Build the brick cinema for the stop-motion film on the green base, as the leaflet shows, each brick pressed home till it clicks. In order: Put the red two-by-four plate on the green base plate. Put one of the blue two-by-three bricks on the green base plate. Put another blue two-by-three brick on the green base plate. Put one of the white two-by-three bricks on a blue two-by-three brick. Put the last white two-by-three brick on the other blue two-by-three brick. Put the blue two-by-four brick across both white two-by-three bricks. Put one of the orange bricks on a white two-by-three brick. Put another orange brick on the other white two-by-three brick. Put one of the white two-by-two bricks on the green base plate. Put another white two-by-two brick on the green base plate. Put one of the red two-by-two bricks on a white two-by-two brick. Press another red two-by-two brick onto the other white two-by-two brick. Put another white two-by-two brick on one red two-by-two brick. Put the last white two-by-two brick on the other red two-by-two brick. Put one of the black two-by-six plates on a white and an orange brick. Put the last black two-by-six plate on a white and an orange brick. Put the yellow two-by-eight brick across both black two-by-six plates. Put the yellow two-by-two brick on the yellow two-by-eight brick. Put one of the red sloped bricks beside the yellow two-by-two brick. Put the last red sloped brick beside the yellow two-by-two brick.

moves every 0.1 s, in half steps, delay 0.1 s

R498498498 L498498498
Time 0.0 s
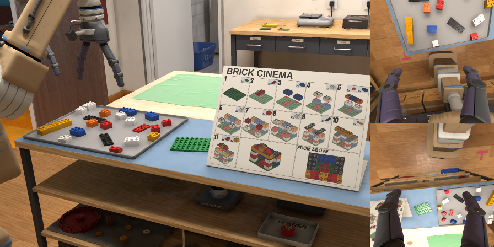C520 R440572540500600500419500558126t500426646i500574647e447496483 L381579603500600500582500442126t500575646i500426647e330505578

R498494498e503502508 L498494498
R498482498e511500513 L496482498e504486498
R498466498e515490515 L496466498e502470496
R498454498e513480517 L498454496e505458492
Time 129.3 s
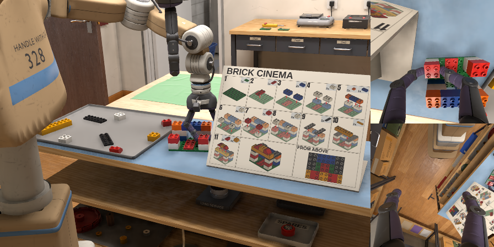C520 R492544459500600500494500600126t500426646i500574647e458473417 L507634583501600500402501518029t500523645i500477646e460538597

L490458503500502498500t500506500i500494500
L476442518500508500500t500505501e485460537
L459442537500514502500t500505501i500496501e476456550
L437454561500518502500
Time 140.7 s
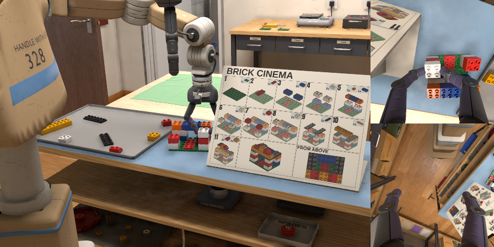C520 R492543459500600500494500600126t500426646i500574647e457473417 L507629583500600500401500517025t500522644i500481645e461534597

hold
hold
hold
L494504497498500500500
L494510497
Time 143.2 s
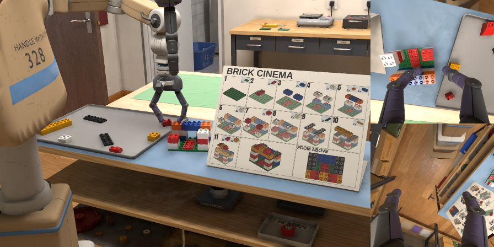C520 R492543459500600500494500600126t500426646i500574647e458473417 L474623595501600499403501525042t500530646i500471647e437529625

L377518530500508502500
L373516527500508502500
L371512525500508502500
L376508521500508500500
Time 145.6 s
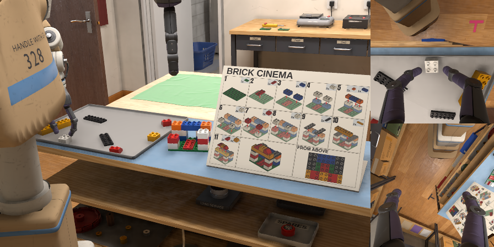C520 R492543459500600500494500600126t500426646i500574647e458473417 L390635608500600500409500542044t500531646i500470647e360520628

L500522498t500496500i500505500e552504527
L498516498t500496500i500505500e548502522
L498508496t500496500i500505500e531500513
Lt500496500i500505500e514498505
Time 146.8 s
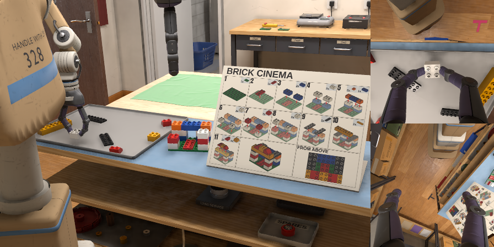C520 R492543459500600500494500600126t500426646i500574647e458473417 L406634604500600500408500539025t500521645i500480646e381523636

L582484481500492500500
L584484479500492500500
L588484477502492500500
L592484476502492500500
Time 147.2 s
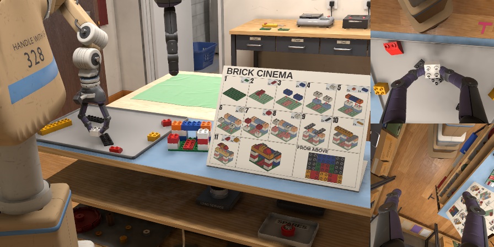C520 R492543459500600500494500600126t500426646i500574647e458473417 L424631600500600500406500534025t500521645i500480646e399529637

L596482476500492500500
L598480476500490500500
L603480475500490500500e597500474
L603482473502492500500e595496470
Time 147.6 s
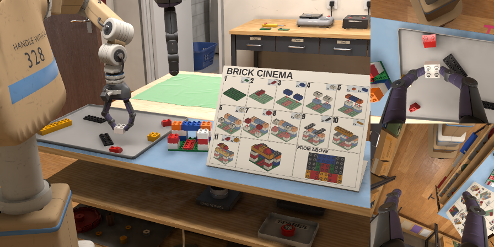C520 R492543459500600500494500600126t500426646i500574647e458473417 L446627595500600499404500528025t500521645i500480646e420531633

L601480475502492500500e585496465
L601480475500492498500e578494461
L603480475500492498500e576490456
L594486476500492498500
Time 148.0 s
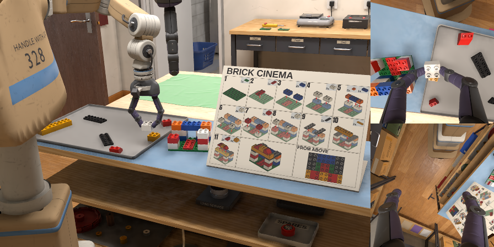C520 R492543459500600500494500600126t500426646i500574647e458473417 L468624590500600500402500522025t500521645i500480646e437529625

L584492479500492498500
L559504485
L533516489502498500500
L514520495
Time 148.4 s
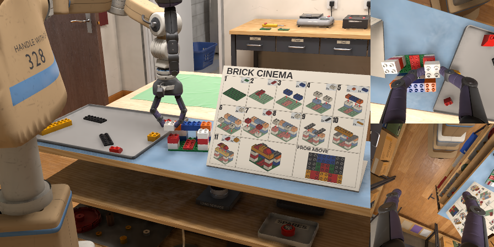C520 R492543459500600500494500600126t500426646i500574647e457473417 L482625587499600500402499518025t500521645i500480646e446530617

L502516496
L496508498500500498500
L496502498
L498500498
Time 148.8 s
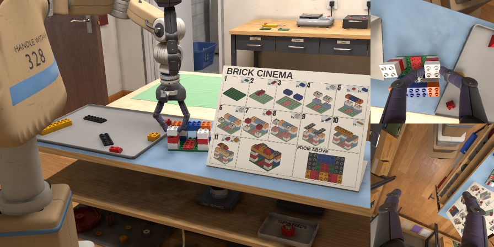C520 R492543459500600500494500600126t500426646i500574647e457473417 L483628587500600500402500518025t500521645i500480646e447532616

L498498498
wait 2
L498498500
L498500500498500500500
L498500498
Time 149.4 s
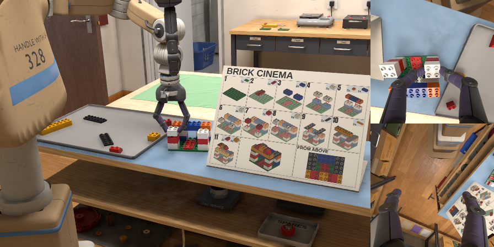C520 R492543459500600500494500600126t500426646i500574647e457473417 L483628587500600500402500518025t500521645i500480646e447532617

L498498496
L496498498
L494498499
L498498502
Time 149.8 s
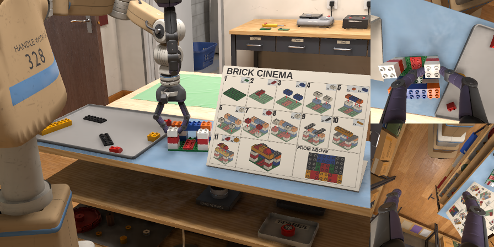C520 R492543459500600500494500600126t500426646i500574647e457473417 L483629587500600499402500518025t500521645i500480646e447533617

L502498500
L500498498
L496502496
L496512496
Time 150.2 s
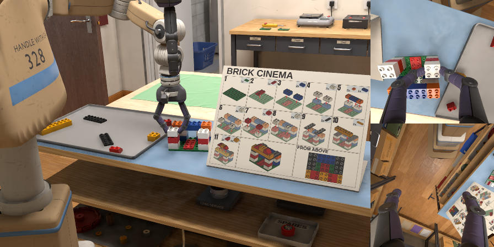C520 R492543459500600500494500600126t500426646i500574647e457473417 L483629587500600499402500518025t500521645i500480646e447533617

L496520498
L496518498
hold
hold
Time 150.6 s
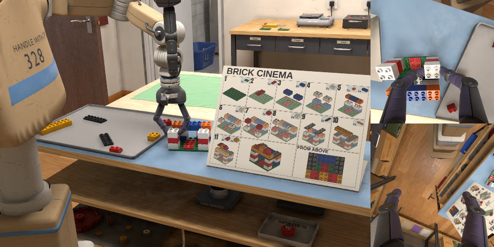C520 R492543459500600500494500600126t500426646i500574647e458473417 L483630587500600500402500518024t500521644i500480645e447534616

L496506498t500478491i500533484
L496500498t500492498i500512497
L496498498t500501500i500499500
L496494498t500503500i500497500
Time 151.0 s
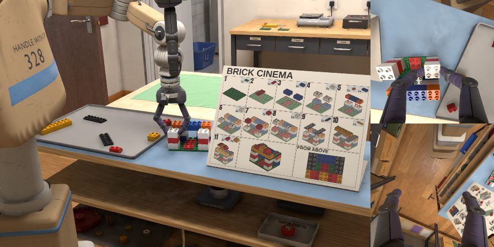C520 R492544459500600500494500600126t500426646i500574647e458473417 L483630587500600499402500518026t500522645i500479646e447533616

L496484496t500504500i500496500
L496470496
L496464498i500498500
L496466500t500502500i500497500
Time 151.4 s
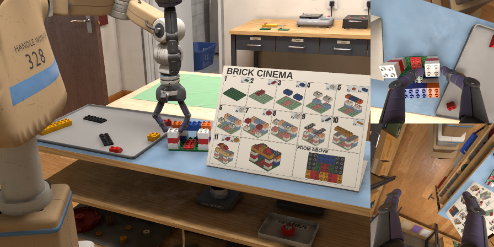C520 R492543459500600500494500600126t500426646i500574647e457473417 L483626587500600499402500518034t500526645i500476646e446531617

L498478498t500502501i500496501
Lt500502501
Lt500502501
L498496498
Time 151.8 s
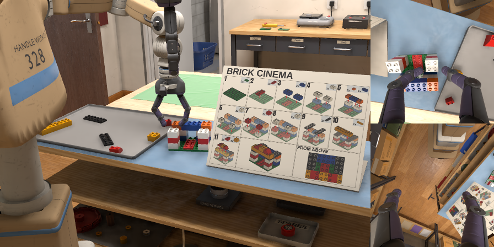C520 R492543459500600500494500600126t500426646i500574647e457473417 L483623587500600499402500518040t500528646i500472647e446530618

Li500499500
Lt500507502i500493502
Lt500521504i500478503
Lt500533503i500464502
Lt500538498i500462498
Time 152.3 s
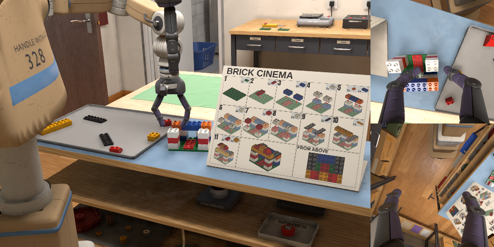C520 R492543459500600500494500600126t500426646i500574647e457473417 L483623587500600499402500518066t500542649i500459650e446530618

Lt500525496i500473496
Lt500515496
hold
hold
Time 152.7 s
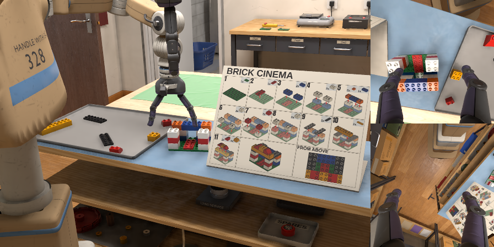C520 R492543459500600500494500600126t500426646i500574647e457473417 L483623587500600499402500518126t500574646i500427647e446530618

Lt500499500
Lt500493500i500506500
L494488499t500487500i500513500
L490482501t500488500i500512500
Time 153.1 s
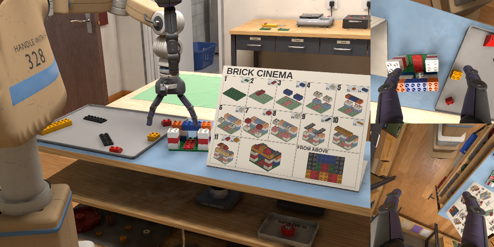C520 R492543459500600500494500600126t500426646i500574647e457473417 L483623587500600499402500518125t500571646i500430647e446530618

L480484504t500490500i500511500
L471494508t500493500i500511500
L467498509500496500500t500495500i500512500e483496515
L467500511500492500500t500495500i500512500e485496513
